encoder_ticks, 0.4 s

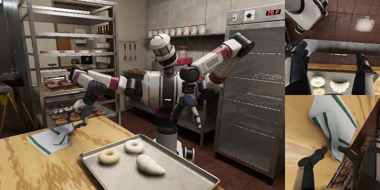R joints 160 68 43 122 -101 -107 132, 489 -482 972, 3 -59 -81, 3 -81 59, 26, tips 0 -23 145, 23 99 132, 0 21 147, -23 98 134. L joints 169 22 50 121 138 61 111, 450 90 999, 0 0 -100, 71 70 0, 126, tips 0 76 145, 23 -74 147, 0 -74 147, -23 -74 147. Torso joints 113. Camera 1336 -10 1350, -96 -13 -24, -13 99 0
3868,2819,2537,3441,898,827,3547,26,0,-23,145,23,99,132,0,21,147,-23,98,134,3966,2295,2620,3426,3613,2744,3311,126,0,76,145,23,-74,147,0,-74,147,-23,-74,147,113

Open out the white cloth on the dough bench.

3865,2821,2534,3439,895,831,3545,26,0,-23,145,23,103,128,0,21,147,-23,102,129,3966,2295,2620,3426,3614,2744,3311,126,0,76,145,23,-74,147,0,-74,147,-23,-74,147,113
